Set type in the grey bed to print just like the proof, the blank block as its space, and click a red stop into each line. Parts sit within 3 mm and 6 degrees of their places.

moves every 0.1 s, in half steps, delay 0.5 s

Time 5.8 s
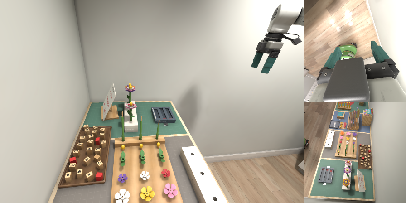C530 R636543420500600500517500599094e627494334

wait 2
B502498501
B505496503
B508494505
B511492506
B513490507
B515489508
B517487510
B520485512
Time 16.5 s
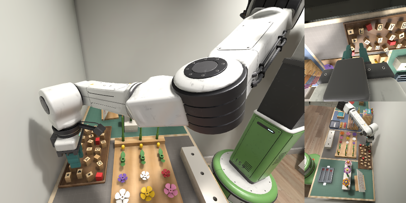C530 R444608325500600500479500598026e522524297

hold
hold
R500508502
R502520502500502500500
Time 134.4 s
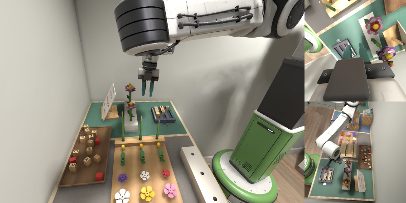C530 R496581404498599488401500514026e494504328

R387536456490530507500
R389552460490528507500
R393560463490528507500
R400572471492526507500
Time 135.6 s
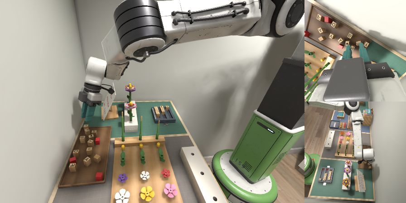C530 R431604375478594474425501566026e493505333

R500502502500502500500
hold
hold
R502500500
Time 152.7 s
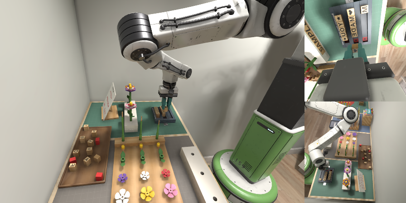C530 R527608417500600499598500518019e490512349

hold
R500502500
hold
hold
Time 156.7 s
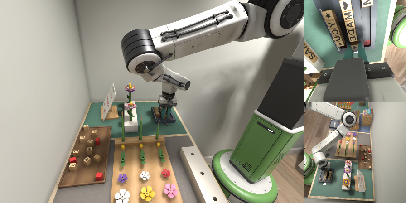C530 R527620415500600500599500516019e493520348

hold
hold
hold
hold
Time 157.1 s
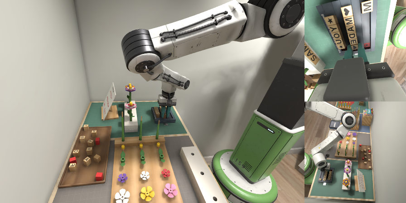C530 R527620417500600500599500516019e492520351

hold
R500492500
R500482500
R500472500
R500466498
R496454496e493472486
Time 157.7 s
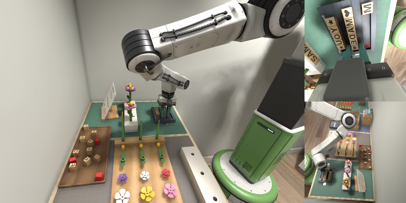C530 R527621418500600500599500516025e492521351

R490442495
R475426488
R463416481500498500500
R442414468500494500500
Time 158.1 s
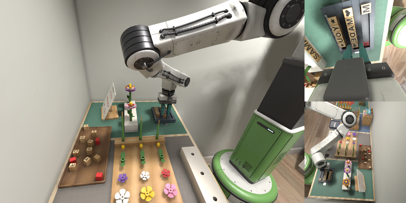C530 R527616418500600500599500516025e492518351

R425418459500492500500
R413428454502486500500
R407438454502482500500
R399448453502474500500
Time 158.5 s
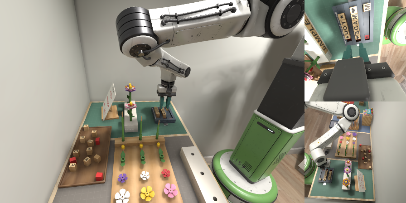C530 R523603416500600500599500516025e490509347

R393458455502468500500e526454446
R389472456502460502500
R385484458502454502500
R383498462502446504500
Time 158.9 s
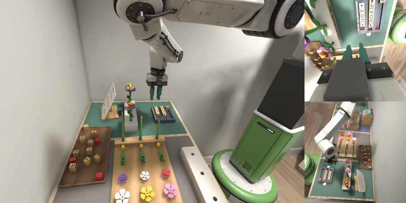C530 R507586407500600501597500524025e491489334

R382512468504440504500
R384528472504434504500
R384538474502432506500
R388552480502428506500
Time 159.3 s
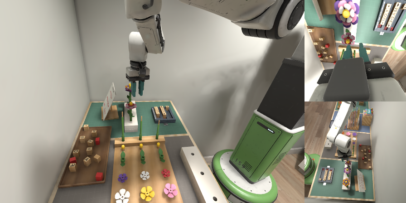C530 R484579397499600502588500548025e496478322

R395562483502426506500
R401574485500426506500
R411582486499430508500
R433586491498446506500
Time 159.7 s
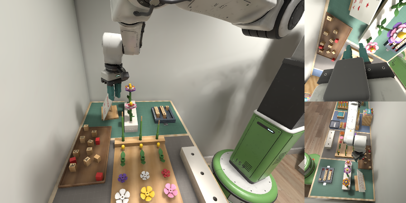C530 R462581391496600504563499578025e497482320

R456584495500462504500
R474572498500478504500
R488558499498488504500
R496536500
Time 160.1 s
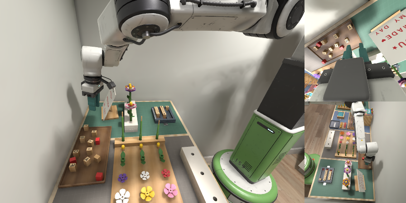C530 R436596386491600501508500600025e493495327

R498518504
R498506502500500500500
hold
hold
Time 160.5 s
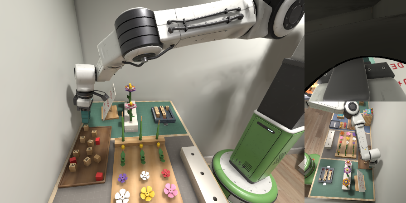C530 R427612384488599498482500598025e492509338

hold
hold
R500508500
R502518500
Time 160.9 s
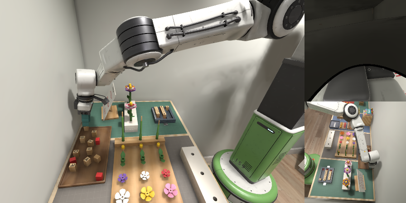C530 R427616385488599498481500598025e492513340

R502524500
R500522500
R500518500
R500510500500500500486
hold
R500500500
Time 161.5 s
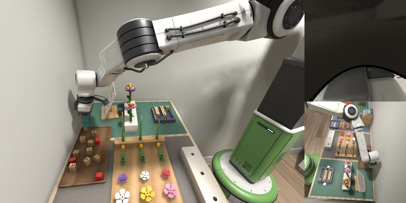C530 R427618385488599498481500598025e492515341

hold
hold
hold
hold
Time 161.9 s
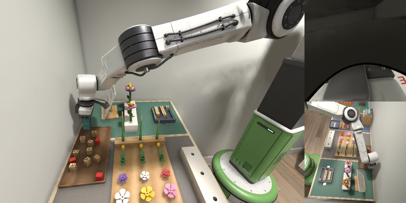C530 R427622385488599498481500598025e493517343

R502500500500500500495
R502500500500500500504
hold
R500500500
R500498500
R500488500
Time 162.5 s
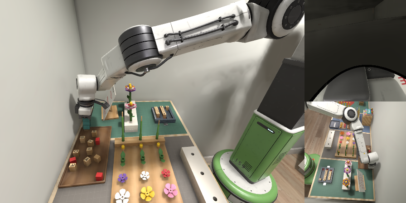C530 R427622385488599498481500598015e493517343

R500474500
R500458500
R500448502
R504436502500496500500
R510424503500492500500
R519408507500486500500
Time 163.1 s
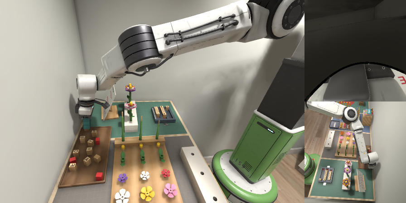C530 R427621385488599498481500598015e492517343

R527396512500476500500
R546392521500462498500
R562392526500448498500
R574396533500438500500
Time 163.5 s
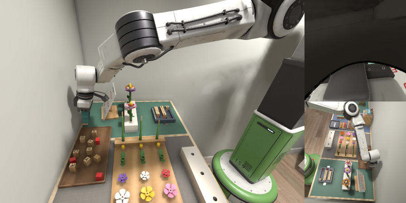C530 R427612385488599498480500598015e492509338

R585402536500430498500
R593414540500422498500
R599424543500416498500
R605436547500412498500
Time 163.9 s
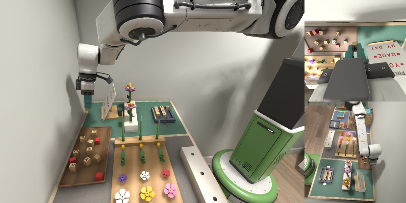C530 R433590387488599495463500593015e492494332

R608450549500410498500
R608468549500410498500
R610482549500410500500
R610498549500410500500
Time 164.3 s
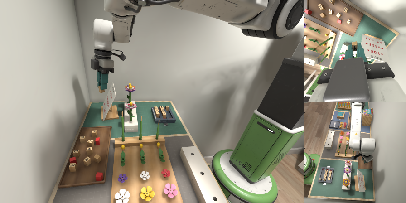C530 R448571394491599491428500569015e493480329

R608512551502410498500
R606530551502410498500
R606544549500410500500
R604560549500412500500
